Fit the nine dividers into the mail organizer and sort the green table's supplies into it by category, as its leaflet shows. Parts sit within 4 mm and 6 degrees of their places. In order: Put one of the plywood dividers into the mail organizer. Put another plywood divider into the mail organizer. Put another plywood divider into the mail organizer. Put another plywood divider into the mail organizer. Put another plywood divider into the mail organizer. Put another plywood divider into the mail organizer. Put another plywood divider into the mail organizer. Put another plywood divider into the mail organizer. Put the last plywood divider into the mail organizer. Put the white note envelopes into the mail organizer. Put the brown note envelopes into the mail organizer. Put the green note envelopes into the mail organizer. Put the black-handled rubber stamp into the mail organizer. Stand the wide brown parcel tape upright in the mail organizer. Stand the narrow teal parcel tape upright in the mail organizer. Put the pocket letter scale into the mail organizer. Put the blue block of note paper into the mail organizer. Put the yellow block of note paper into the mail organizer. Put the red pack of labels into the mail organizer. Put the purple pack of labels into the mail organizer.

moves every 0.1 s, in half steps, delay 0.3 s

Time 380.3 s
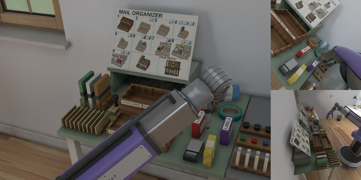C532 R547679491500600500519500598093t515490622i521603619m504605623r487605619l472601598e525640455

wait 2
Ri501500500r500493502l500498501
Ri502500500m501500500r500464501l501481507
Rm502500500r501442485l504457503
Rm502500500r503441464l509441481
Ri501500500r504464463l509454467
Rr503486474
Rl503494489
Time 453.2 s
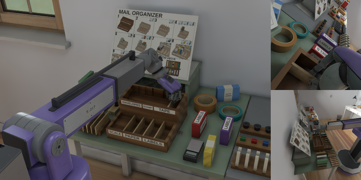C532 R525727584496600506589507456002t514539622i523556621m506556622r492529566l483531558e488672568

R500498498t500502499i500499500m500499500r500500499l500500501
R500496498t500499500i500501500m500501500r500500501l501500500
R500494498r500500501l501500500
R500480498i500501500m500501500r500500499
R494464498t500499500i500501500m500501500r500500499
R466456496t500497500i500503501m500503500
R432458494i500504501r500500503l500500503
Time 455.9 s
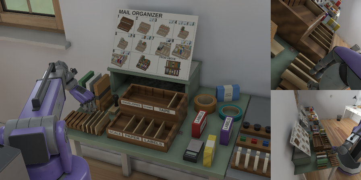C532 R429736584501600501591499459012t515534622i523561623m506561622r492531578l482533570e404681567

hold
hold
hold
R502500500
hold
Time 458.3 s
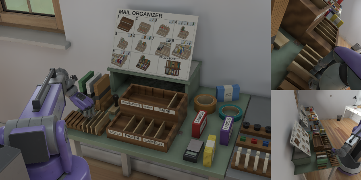C532 R429743584500600500591500459002t515539622i524556622m506556623r492531576l482532568e404687567

R504446500i499497499r500499496l501499496
R510430501t501509497r500499496l501500496
R524414505496500498500t501508497r500499496
R541406512494500494500m500496498r500499496
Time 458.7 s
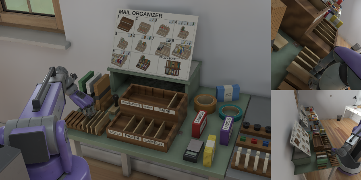C532 R429738584500600501591500459002t515539622i524556621m506556623r492530572l483530563e405682567

R559414517491500487500i500497499r500500496l500501499
R575424520487500483500
R587436523487500481500
R595450521487500481500
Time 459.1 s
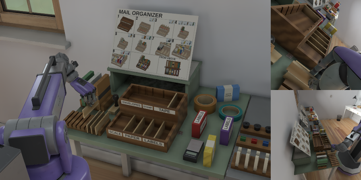C532 R435720586503600498591496459002t515539622i523556621m506555623r492528568l484531559e409668571

R601462517485498481500
R605470516485498481500
R609480514487498481500
R610488512487500481500
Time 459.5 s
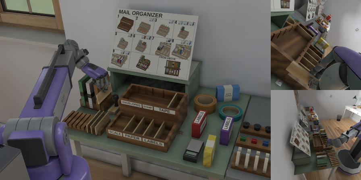C532 R454708590515598488590481460002t515539622i524556621m506556623r492529566l483531558e421663580

R612494508489500485500
R610498504495498490500
R610506498498498494500
R608516496
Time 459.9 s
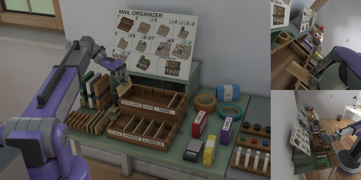C532 R477704593527594478587467463002t515539622i524556621m506556623r492529566l483531558e437665586

R592526495
R572534494
R544534494
R520528495
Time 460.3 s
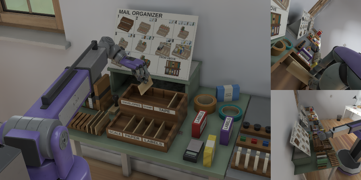C532 R500706593529593476586464464002t515539622i524556621m506556623r492529566l483531558e455669587

R506518496
R502508498
hold
hold
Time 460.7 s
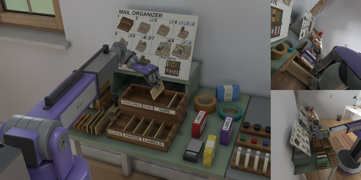C532 R508713593530592476586463464002t515539622i524556621m506556623r492529566l483531558e460674587

hold
hold
R500498496
hold
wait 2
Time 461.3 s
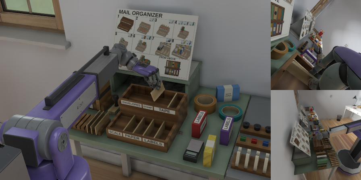C532 R508714593530592476586463464002t515539622i524556621m506556623r492529566l483531558e460674587

R500500498
R498502498502498500500
R498504498
R500506496
R500506498500498500500
R498504500500494500500
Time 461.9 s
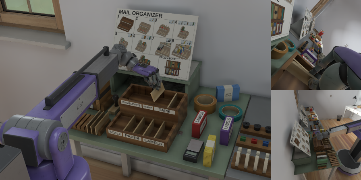C532 R508714593530593477586463465002t515539622i524556621m506556623r492529566l483531558e459675586

R496502500500494500500
R500502498
R502502498500502502500
hold
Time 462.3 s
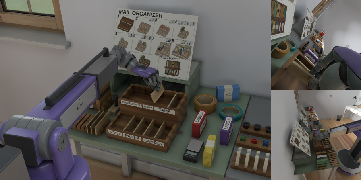C532 R507716593531593478587463467002t515539622i524556621m506556623r492529566l483531558e459676585

hold
hold
R502500498504500500500
R502500498506500498500
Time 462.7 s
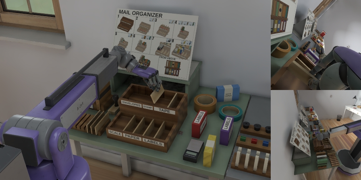C532 R507716593530593478587464467002t515539622i524556621m506556623r492529566l483531558e459676586

R500502496508500496500
R498504494510502497500
R498504496508506496500
R498502500504508498500
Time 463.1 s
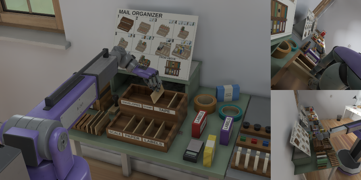C532 R508716593531593481587464465002t515539622i524556621m506556623r492529566l483531558e459676584

R498500500504504498500
R500500496504498498500
hold
hold
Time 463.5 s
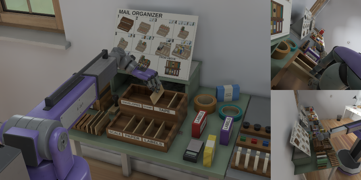C532 R507717593532593484585464460002t515539622i524556621m506556623r492529566l483531558e458677584

hold
R506498494507500514500
R515496491514500529500
R519498489516500535500
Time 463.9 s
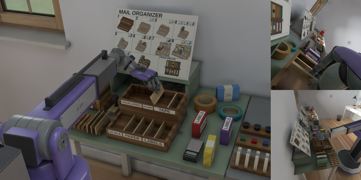C532 R507717592533593485585464461002t515539622i524556621m506556623r492529566l483531558e458677583

R517500491514500533500
R517502491514500533500
R515506491514500529500
R510514493509500519500
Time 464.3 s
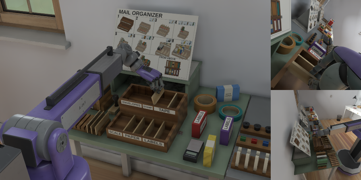C532 R509718591511599495590488459002t515539622i524556621m506556623r492529566l483531558e468669578

R504522496
R500528498
R500528498500500500500
R500524498
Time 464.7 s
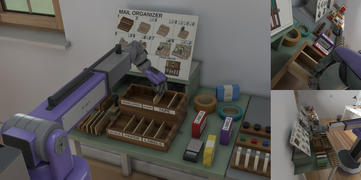C532 R511721591497600502591503458002t515539622i524556621m506556623r492529566l483531558e475668575

R500518498
R500510498
hold
hold
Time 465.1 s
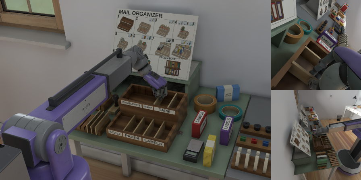C532 R511727591497600502591503458002t515539622i524556621m506556623r492529566l483531558e475673575

R500498498t501504499i500499500m500498499
Rt499500500i500499500m500499500r500500499l501500500
Rt500499500i500501500m500501500r500500499l501500500
R500494498r499500500l499500500
R500480498t500499500i500501501m500501500r499500500l500500501
R496466498i500502501m500502500r501500500
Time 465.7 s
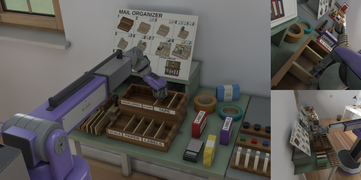C532 R511727591497600502591503458004t515537623i524556621m506556623r492529566l484531557e475673575

R472454495t500497500i500504501m500504500r501500500l501500500
R444448493r500500503l500499504
R418458490r499501505l499500504
R402472489r499501506l499501509
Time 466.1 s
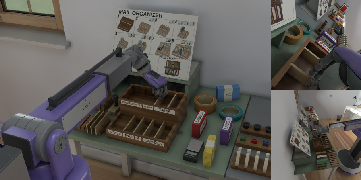C532 R510722590497600502591503458007t515536623i524558622m506558623r493529567l483531558e473668575

R392484488r499502505
R393496486498500500500r499502506
R393506486r500501503
R393512486498500500500r500500502l500501502
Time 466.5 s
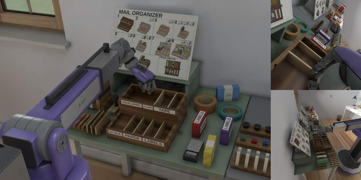C532 R492714589498600502591503458012t515534622i524561623m506561623r492530573l482531565e455662572

R395518486r500500501l500501503
R395526484498500500500
R397534485
R401540485500500500500
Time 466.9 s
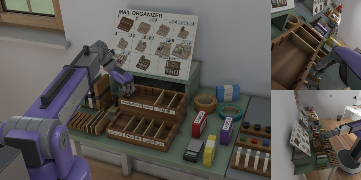C532 R469716586499600501591501458012t515534622i524561623m506561623r491531577l482532568e435665569

R407548487500500500500l500500501
R417556488
R435556489
R454552492
